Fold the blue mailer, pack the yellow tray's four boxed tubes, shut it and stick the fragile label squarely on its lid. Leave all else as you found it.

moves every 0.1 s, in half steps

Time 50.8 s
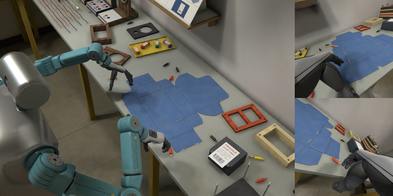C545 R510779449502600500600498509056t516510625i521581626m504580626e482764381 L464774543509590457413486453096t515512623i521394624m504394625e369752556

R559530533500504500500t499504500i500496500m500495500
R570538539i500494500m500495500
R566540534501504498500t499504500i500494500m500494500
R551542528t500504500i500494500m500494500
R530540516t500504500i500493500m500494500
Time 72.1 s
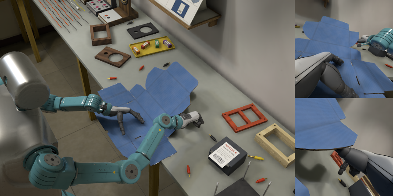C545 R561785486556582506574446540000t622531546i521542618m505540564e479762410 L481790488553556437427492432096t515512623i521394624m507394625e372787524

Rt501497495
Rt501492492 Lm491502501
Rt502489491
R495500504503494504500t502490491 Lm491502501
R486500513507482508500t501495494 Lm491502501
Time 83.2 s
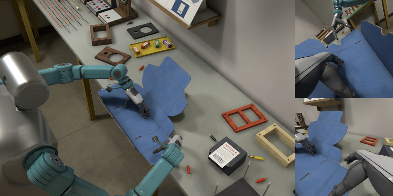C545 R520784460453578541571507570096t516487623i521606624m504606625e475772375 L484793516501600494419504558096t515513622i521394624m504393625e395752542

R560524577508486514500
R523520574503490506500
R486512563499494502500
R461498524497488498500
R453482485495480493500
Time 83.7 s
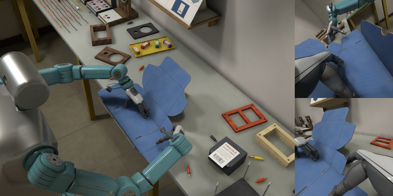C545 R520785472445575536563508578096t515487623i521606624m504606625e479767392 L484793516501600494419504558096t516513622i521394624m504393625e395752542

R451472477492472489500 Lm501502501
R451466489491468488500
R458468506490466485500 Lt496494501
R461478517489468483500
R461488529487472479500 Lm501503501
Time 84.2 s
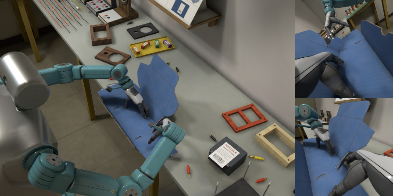C545 R508778471450585514540509591096t515487623i520606624m504606625e481765391 L484793516501600494419504558096t515513622i521394624m504393625e395752542

R463498539486474476500i501499501
R465506547484478475500 Lt495494501
R471514552483482472500
R478522556482488471500
R485528556480492471500
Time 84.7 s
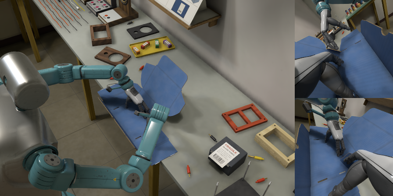C545 R500781483471596493528516595096t515487623i521603625m504606626e482761402 L484793516501600494418504558096t515513622i521394624m504394625e395752542

R492530551480496471500
R497530542483498472500
R502520526491498484500
R502508508497500496500 Lt496493501
R503492483508502511500
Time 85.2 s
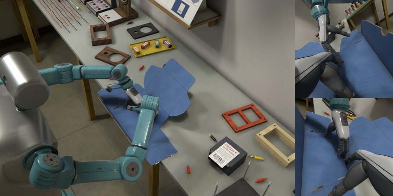C545 R500785489486598483529520593096t515487623i521603625m504605626e481758411 L484793516501600494418504558096t515513622i521394624m504393625e395752542

R503484461514504524500m500502499
R504480447519504531500
R501480441523504533500
R492494432524502531500
R482510421525502530500m500499500
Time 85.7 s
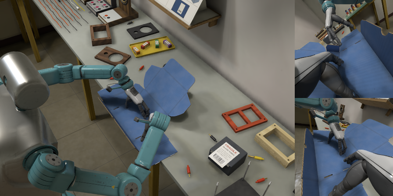C545 R498780476463593501528510595096t515487623i521603625m504607625e481765395 L484793516501600494419504558096t515513622i521394624m504393625e395752542

R478522408527504526500
R478528396524508523500m500499501
R485528391519516515500 Lm501504501
R490524389513526510500
R478522394509530505500
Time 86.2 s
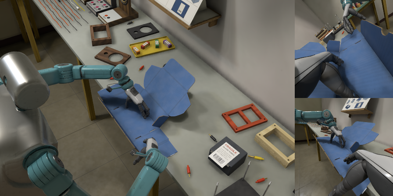C545 R492786447451583527542495591096t515487623i521603625m504606626e467776364 L484793516501600494419504558096t515513622i521394624m504393625e396752542

R459524404507528504500
R430526432505522503500e398512407 Lm502504502
R407526458503516502500e394516432
R401524484503512499500e402518457
R415520505500508500500e424518481 Lt495493501
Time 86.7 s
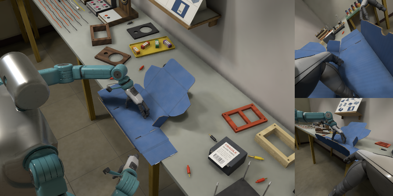C545 R473791434457582539557491582096t515487623i521603625m504606626e441780341 L484793516501600494419504558096t515513622i521394624m504393625e395752542

R450510529
R487500543500498500500
R532488538500496500500
R562478525499494502500
R571472525499492502500
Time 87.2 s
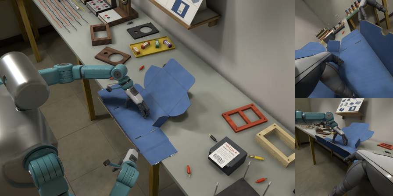C545 R474788442456582538555491583096t515487623i521603625m504606626e446782347 L484793516501600494418504558096t515513622i521394624m504393625e395752542

R566472537500490500500 Lm501504501
R559472551497484498500
R548474561493478496500m500501499
R534480567490472492500m500502499
R521488569489466491500
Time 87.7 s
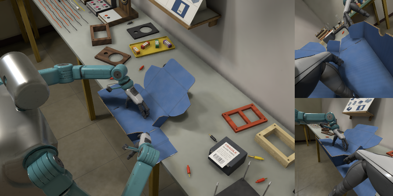C545 R486782456453585524537495593096t515487623i521602625m504606625e467777365 L484793516501600494418504558096t515513622i521394624m504394625e395752542

R509498567489464491500i500504499
R496506562487464490500i500505498 Lt496493501
R482514554487464490500i500505498
R472520546487466490500
R461528533488468493500 Lm501504502
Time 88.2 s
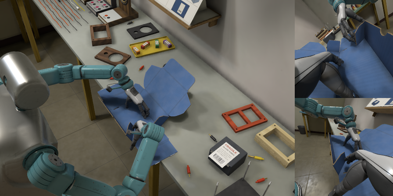C545 R482785469456590498506505600096t515487623i521607623m504607625e477771386 L484793516501600494419504558096t515513622i521394624m504393625e395752542

R458532522489474496500
R473524512494484499500
R495510504500496500500i501499500
R523496495504510500500
R543488488508522502500
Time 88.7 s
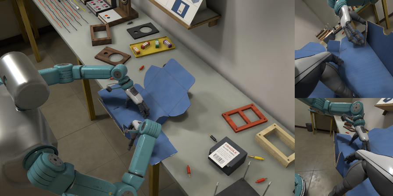C545 R480787470458590494501507600096t515487623i522607623m504607625e476771390 L484793516501600494419504558096t515513622i521394624m504393626e395752542

R551490478510530506500i500499500
R544496470512532507500
R533500461513532510500i500499501
R523502458511530509500 Lt496493501m501505501
R521490462509524505500
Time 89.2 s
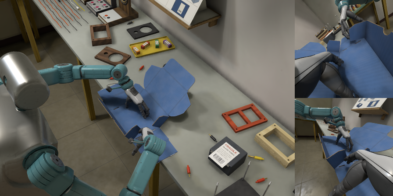C545 R489786461454587517528497596096t515487623i521606624m504607625e473774376 L484793516501600494419504558096t515513622i521394624m504394625e395752542

R519478469504514500500e492502468
R514482483501506498500 Lt497493501
hold
R503500502500500500500
hold
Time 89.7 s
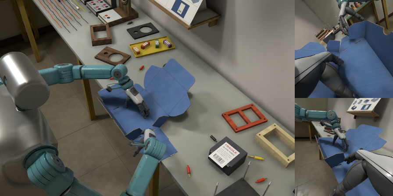C545 R491782458455587520533495594096t515487623i521606624m504607625e472774371 L484793516501600494419504558096t515513622i521394624m504393625e395752542

R504498505498498499500
R511474513495488493500
R521446523492476486500
R524436527490474485500
R520446525491476488500
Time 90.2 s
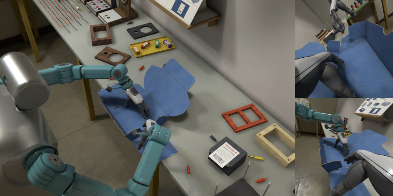C545 R494773462460591510519498598096t515487623i522606624m504607625e480767380 L484793516501600494419504558096t515513622i521394624m504393625e395752542

R513468514495486493500
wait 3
Lt497493501
hold
R505504503
R507506504
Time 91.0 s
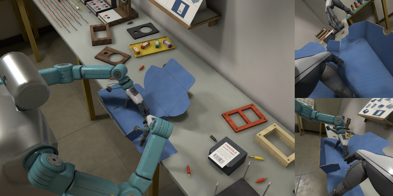C545 R495769463463593506513499599096t515487623i522606624m504607625e482763384 L484793516501600494419504558096t515513622i521394624m504393625e395752542

hold
hold
hold
R492500530500492491500 L491500504498500503500
R483498559501484482500 L484474509495498504500e486484517
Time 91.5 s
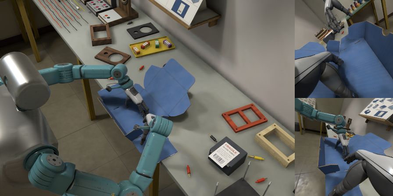C545 R495769467466594505510499600096t515487623i522606624m504607625e483763386 L483792517499600494419503558096t513508622i521394624m505396626e395752543

R476496580502478476500 L469466531488486505500t500498501
R471494585502476471500 L457472549480476507500t502503501m500498499
R470494591502474471500 L450490561476470510500t502504501m499496499
R470498591504474472500 L451496564476470510500t502503500
R470510586504476472500 L450498561476470510500t501502500
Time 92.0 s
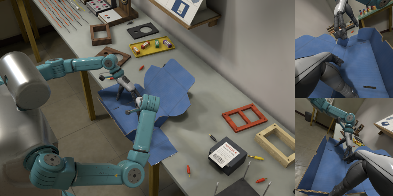C545 R489768490490599501486497599096t515487623i522606624m504607625e483758405 L471787530496597476407506537096t515511623i521394624m504394626e383751551

R474526579504478477500 L450498561476470510500
R481548558503482486500 L450500561476470510500
R490570535502488492500 L450500561476470510500
R493580521502492497500 L450498561478470511500e445494517
R495580518502494501500 L450498561478470511500e445490517
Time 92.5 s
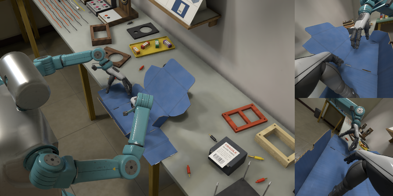C545 R485784502500600502473498596096t515487623i522606624m504607625e478760414 L458785545498589455400502509096t515512623i521394624m504394626e367751556

R496568511502496501500 L452500562478470511500
R499554506 L459502562476468510500
R501540503500498500500 L488502559477468508500
R500532500 L521506557478470506500
R501526498 L561510550482472504500
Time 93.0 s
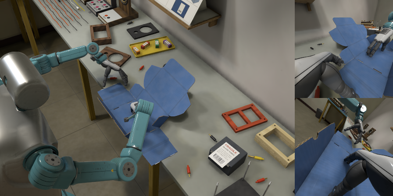C545 R485793504499600504472496596096t516486622i522606624m504606625e475765414 L454785559506579439401494484096t515512623i521394624m504394626e362751558

Rt500502501m500500501 L586514539485474503500
L587514505490482501500
Rt499504501m500501501 L567512471
R500526496 L520502456502506501500
Rm500502501 L478490458506518501500
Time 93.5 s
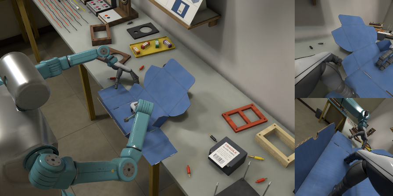C545 R485793504500600504472496596096t516486622i522606624m504605625e475765414 L470787558511574434404491473096t515512623i521394624m504394626e377752553

Rt499505502 L461472463511526501500e466484516
Rm500502502 L469458460514532503500e483474514
L485458457519534503500e502474508
Rt499506501 L497470455521532503500e516478504
Rm500502501 L510480453524530502500
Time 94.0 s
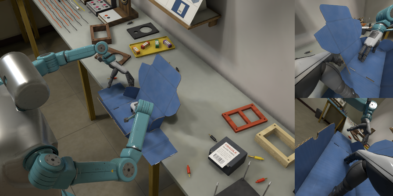C545 R485793504500600505472496596096t515486622i522606624m504606626e475765414 L463778546492585447400491501096t515512623i520394624m504394626e373747556

Rt499506502 L519490449526528503500
Rt499507502 L527502447530524503500i502501500
Rm500502500 L534512448534520505500
Rt499507502 L540522453536514506500i502499500
L541530459537510504500
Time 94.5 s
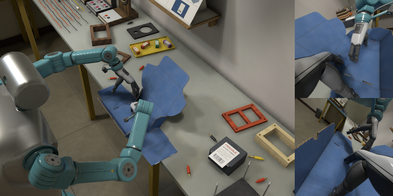C545 R485793504500600504472496596096t515486622i522606624m504606625e475765414 L470781534481595477402484515096t515512623i522394624m504394626e384743553

Rt499508502m500503500 L539534467537506504500i500499500
L536532476532502504500i499500500
L523522488519500503500m501498499
L507508499
Rt499508502 L487494511488498498500
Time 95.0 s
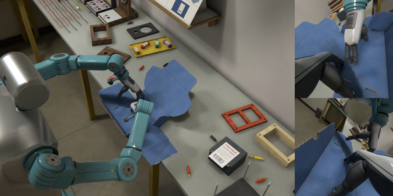C545 R485793503500600504472496596096t515487622i522606624m504607625e475765414 L475785530478598495403479513096t515512623i521394624m505394625e392742548

Rt499509503 L471482520472496496500m500497500
L459476528466496495500
Rm500502501 L453478527463496496500m499499500
L440490522463498493500e424516529
L425506516463500489500m500501500
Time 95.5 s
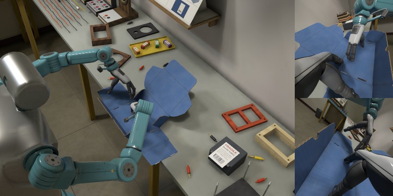C545 R485793503500600504472496596096t515488623i522606624m504607625e475765414 L462780534485592465402490515096t515512623i521394624m504392625e378745555

L411520512466498488500
L402528512470494488500
Rm499502500 L399528522476488489500m500501500
L397526532484480491500
L398524535490474494500
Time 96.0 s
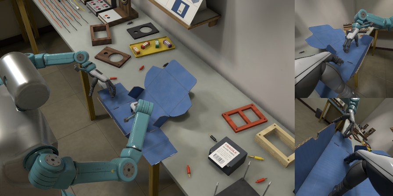C545 R485793503500600504472496596096t515487623i522606624m504607625e475765414 L436786539500584445400503504096t515512623i521394624m504393625e345750559

L400522527491472495500
L408524493494476494500
Rt500509502m500501500 L417526456497480496500
L428526432499484497500
L441526424499488497500
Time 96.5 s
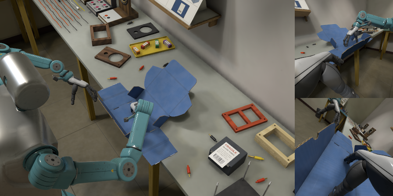C545 R485793503500600503472497596096t515487623i522606624m504607625e475765414 L413792530515582445401508485096t515512623i521394624m504394625e317732555

Rm500501501 L474522424499492497500
Rt500510503 L509514434
L534498471
L545484514500504500500
L546476541500506500500
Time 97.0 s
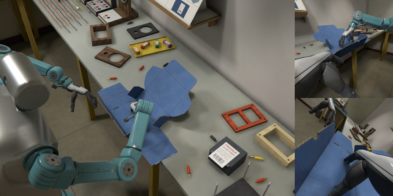C545 R485793503500600504472496596096t515488623i522606624m504607625e476765414 L418791522516582445402509484096t515512623i521394624m504394625e317734555

L546472553500506500500
L553468548500508500500e540534511
L562468537502512501500
L570472523505518503500m500499500
Rm500500501 L574476511508524507500
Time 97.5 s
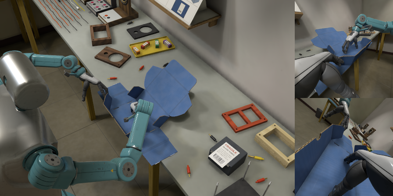C545 R485793503500600504472496596096t515488623i522606624m504607625e475765414 L430784531510583445401508494096t515512623i521394624m504395625e330745557

L572484499510530506500
L564492487512532507500
L556502478514534508500
L549508470514534508500i500497499
L539516462514534508500
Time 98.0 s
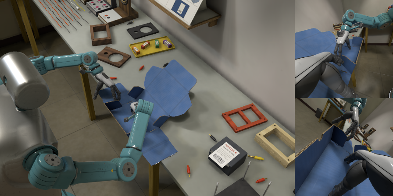C545 R485793503500600504472496596096t515488623i522606624m504607625e475765414 L446782526487589456404499527096t515512623i521395624m504394625e357752557

L527522455513534510500
Rm500500502 L513530452511530509500
L502534455508524507500i501499500
Rt500510502 L498524474503514504500
Rm499500501 L500510491501506503500
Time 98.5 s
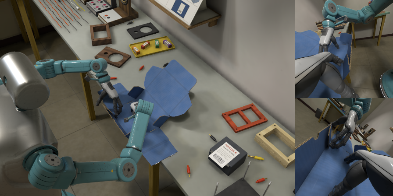C545 R485793503500600504472496596096t515488623i522606624m504607626e475765414 L448788516474590466412491546096t515512623i521394624m504394625e370755554

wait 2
Rm499500500 Li500499500
hold
Rt500511503
Rt500510502
Rt499509502 L503504504i500501500
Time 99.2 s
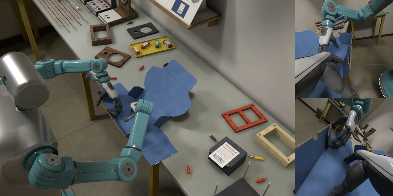C545 R485793503500600504471496596096t515487623i522606624m504607625e475765414 L448788516473590467412491546096t515512623i521393624m504394625e370755554

Rt499507501 L504506505
Rt499506501
Rm500500501
Li500501501
hold
Rm500499501 L503498511498496499500
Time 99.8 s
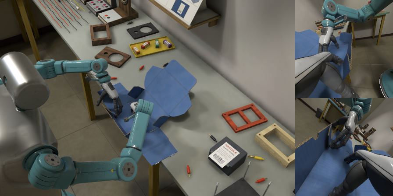C545 R485793503500600503472497596096t515488623i522606624m504607625e475765414 L448789517473590467412491546096t515512623i521394624m504394625e370755554

L507490533496484495500
L504486550492474493500i500501500
L497490555490470492500
Rm500498501 L485496551488468493500i500499500e438494513
L474504543486468492500
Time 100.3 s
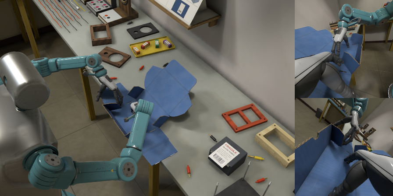C545 R485793503500600503472497596096t515488622i522606624m504607625e475765414 L447786527487589456403499526096t515512623i521395624m504394625e360754556

L466508536486468492500
L462512532488470493500
L467510523490476494500
L484508512
L498504503498496499500
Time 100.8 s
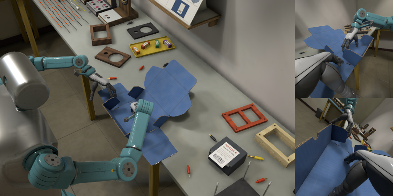C545 R485793503500600504472497596096t515488622i522606624m504607625e475765414 L440787533503584447400506503096t515512623i521394624m504394625e343752557

hold
Rm499498501
Rm499497501 Lt500498501i500503501m500501500
L508488507505506503500t500489501i500510501m500506500
L514464512512514502500t500484501i500515501m500512500
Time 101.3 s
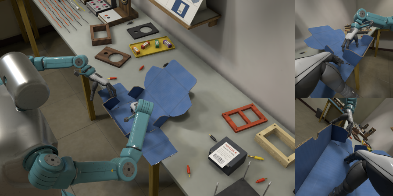C545 R485793503500600503471497596096t515487622i522606624m504607625e475765414 L440786533502585448400505504096t515508624i521399625m504396625e344752557

L521442516520520502500t500486500i500512500m500512500
L526432519523524504500t500488500i500511500m500512500
Rm500497501 L530434516524526502500t500487500i500512500m500512500
L534448512524526497500t500486500i500512500m500512500
L539466508526524494500t500494500i500510500m500512500
